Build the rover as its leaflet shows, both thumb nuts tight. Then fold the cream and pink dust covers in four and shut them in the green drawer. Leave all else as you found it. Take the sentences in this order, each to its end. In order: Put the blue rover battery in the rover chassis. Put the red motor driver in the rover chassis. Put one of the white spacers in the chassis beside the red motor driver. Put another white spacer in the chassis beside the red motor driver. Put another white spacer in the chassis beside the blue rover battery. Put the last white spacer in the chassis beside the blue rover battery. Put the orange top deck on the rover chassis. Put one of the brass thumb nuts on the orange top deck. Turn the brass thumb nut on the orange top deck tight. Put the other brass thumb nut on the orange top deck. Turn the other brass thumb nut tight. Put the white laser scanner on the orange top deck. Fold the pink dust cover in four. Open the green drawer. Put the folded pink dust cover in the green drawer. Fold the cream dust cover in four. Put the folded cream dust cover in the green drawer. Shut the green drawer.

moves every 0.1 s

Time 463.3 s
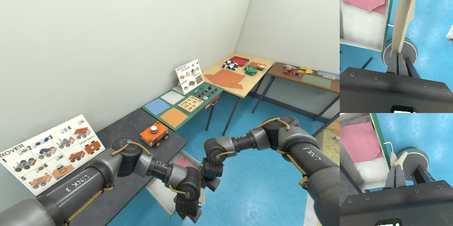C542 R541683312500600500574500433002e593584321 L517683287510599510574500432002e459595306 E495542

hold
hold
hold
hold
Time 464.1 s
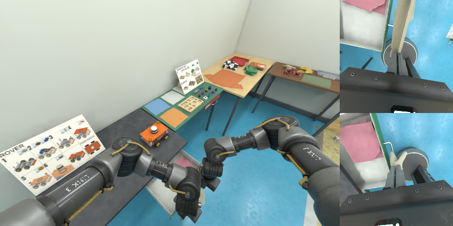C542 R541683312500600500574500433002e593584321 L517683287510599510574500432002e459595306 E495542

hold
hold
R499500501 L499501501
R497501503 L497501502
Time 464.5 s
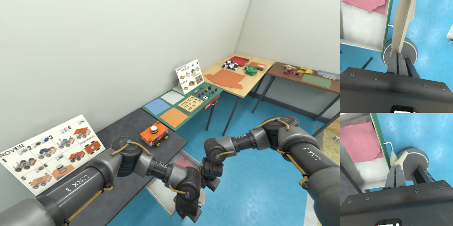C542 R540684313500600500574500433002e593584321 L517684287509599510574500432002e459595306 E495542

R493503506 L493502505
R491504508 L491503508
R489504510 L489505510500500501500
R487505511501500501500 L487506511501500501500
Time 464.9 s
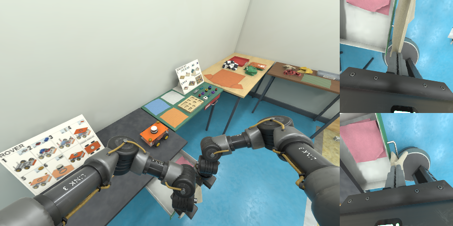C542 R536685316500600500574500433002e590585322 L513685291509599511574501432002e456595307 E495542

R487506512e488501503 L486506512
R487506512e486500504 L487505512
R486505512501500501500 L486506512501500501500
R486505512 L486506512
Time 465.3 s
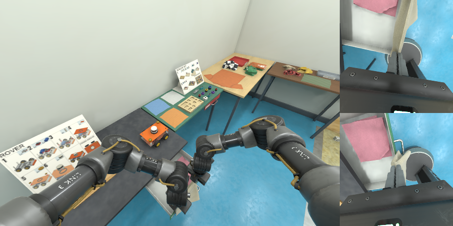C542 R531688321498600501574502433002e585586323 L508688296508599512574502432002e450595308 E495542

R486505512 L486506512
R487506512501501501500 L487505512
R487507512 L487506512501500501500
R488507512501500501500 L488507511
